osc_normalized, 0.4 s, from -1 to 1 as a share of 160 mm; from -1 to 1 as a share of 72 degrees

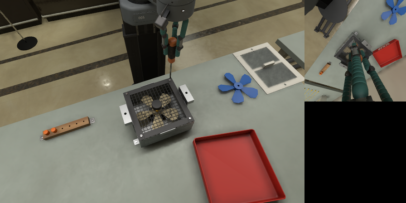R 370 57 264, 0 1 -100, -12 99 1, 31. Base. Camera 807 -63 687, -50 4 -86, 15 99 -4

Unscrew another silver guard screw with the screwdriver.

[0.002, 0.001, -0.069, -0.004, -0.002, 0.000, 0.66, 0.000, 0.000, 0.000]
